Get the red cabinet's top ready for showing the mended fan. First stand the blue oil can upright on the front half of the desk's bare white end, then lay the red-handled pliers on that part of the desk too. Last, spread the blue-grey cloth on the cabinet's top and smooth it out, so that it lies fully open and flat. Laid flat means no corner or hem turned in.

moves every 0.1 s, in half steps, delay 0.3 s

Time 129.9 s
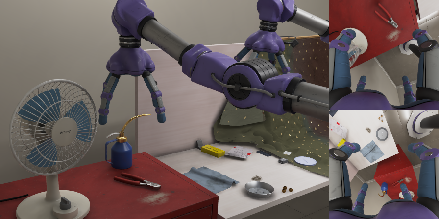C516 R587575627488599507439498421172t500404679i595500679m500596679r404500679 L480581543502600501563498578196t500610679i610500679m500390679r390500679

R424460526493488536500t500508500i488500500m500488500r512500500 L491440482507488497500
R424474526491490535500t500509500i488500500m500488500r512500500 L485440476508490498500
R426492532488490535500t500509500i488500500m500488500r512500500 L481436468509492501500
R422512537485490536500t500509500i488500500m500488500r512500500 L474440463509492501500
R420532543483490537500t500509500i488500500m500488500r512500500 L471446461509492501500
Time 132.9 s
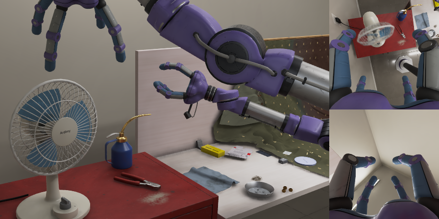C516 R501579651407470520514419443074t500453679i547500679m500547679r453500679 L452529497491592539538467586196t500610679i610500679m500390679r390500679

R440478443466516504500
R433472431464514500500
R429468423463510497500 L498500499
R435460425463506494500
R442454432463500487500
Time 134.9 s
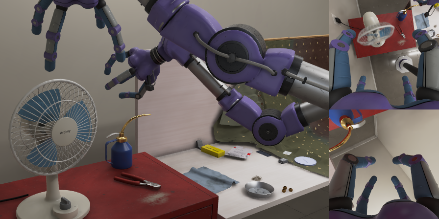C516 R461581617425559531444419519074t500453679i547500679m500547679r453500679 L452529497491592539538467586196t500610679i610500679m500390679r390500679

R519536496484490463500
R524534500483492464500
R529532503483492464500
R535528505483492464500
R543522507483494464500
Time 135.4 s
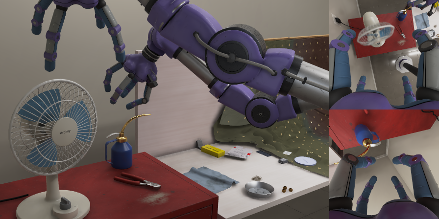C516 R465592614446583515420444522074t500453679i547500679m500547679r453500679 L452529497491592539538467586196t500610679i610500679m500390679r390500679

R541516511484498470500
R523508506492500483500
hold
hold
R500500500
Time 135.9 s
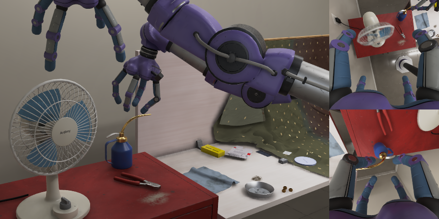C516 R476598616471596500407472525074t500453679i547500679m500547679r453500679 L452529498491592539538467586196t500610679i610500679m500390679r390500679

Rt500504500i496500500m500496500r504500500
R496514499t500505498i493500498m500493498r507500498
R490530501t500503500i497500500m500498500r503500500
R486550500498500499500t500506498i491500497m500491497r509500497
R484562499t500500501i501500501m500501501r499500501
R481568499
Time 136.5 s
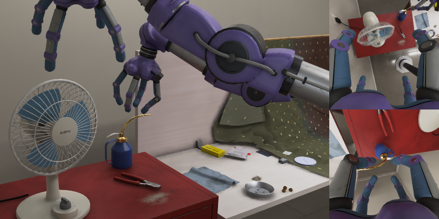C516 R476599616472596500407473524067t500456679i543500679m500544678r457500679 L452529497491592539538467586196t500610679i610500679m500390679r390500679

R481572499
R481568499501502503500
R481564499
R483554500
R487542501
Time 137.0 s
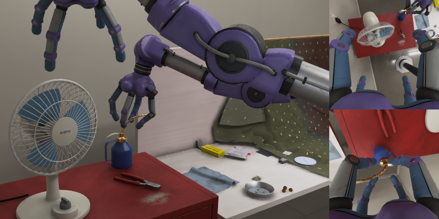C516 R471615615473596499407474525065t500458679i542500679m500542679r458500679 L452529497491592539538467586196t500610679i610500679m500390679r390500679

R490534501
R490528501500500500500
R493516500
hold
hold
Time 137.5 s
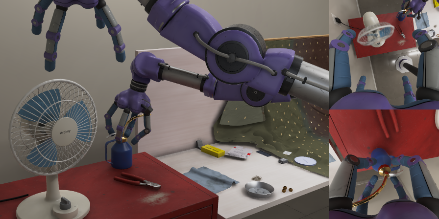C516 R468629615472596500407473525065t500458679i542500679m500543679r458500679 L452529498491592539538467586196t500610679i610500679m500390679r390500679

hold
R500502500t500504500i496500500m500497500r504500500
Rt500512500i488500500m500488500r512500500
R500500500t500512500i488500500m500488500r512500500
Rt500513500i487500500m500488500r513500500
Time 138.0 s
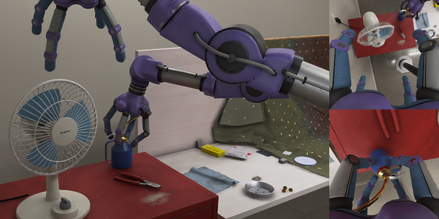C516 R467631615473596499407474525066t500458679i542500679m500543679r458500679 L452529498491592539538467586196t500610679i610500679m500390679r390500679

Ri488500500m500488500r512500500
Rt500504497i494500496m500493496r507500496
Ri497500496m499491494r507500494
Rt500503497i496501495m498490493r507500494
Rt500504498i495501497r508500495
